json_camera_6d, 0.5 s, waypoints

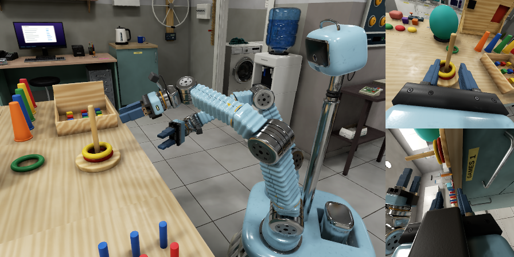R -117 49 969, -54 34 -77, -2 91 41, 36. L -222 -44 816, -92 37 -12, -28 -40 87, 46. Camera 459, 2 -91 -41
{"right": {"position": [-0.117, 0.049, 0.969], "rotation": [-0.842, -0.236, 0.485, -0.017, 0.911, 0.413], "gripper": 0.036}, "left": {"position": [-0.222, -0.044, 0.816], "rotation": [-0.276, -0.836, -0.475, -0.276, -0.404, 0.872], "gripper": 0.046}}

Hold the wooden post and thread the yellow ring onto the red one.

{"done": true}
